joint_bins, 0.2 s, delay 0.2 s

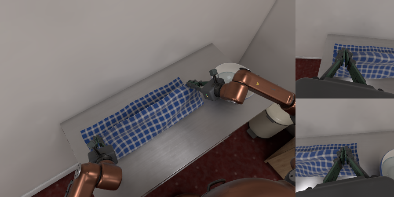R joints 31 65 -13 119 -132 71 30, 635 -293 190, 76 9 -64, 18 -98 8, 3. L joints 40 59 -21 122 -138 80 39, 630 233 190, 76 -7 -64, -16 -98 -8, 2. Torso joints 367. Camera 269 210 1088, 40 -27 -88, -54 -84 1

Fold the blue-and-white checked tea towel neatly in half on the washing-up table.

131 119 117 108 117 109 111 10 131 119 117 105 119 108 110 10 128
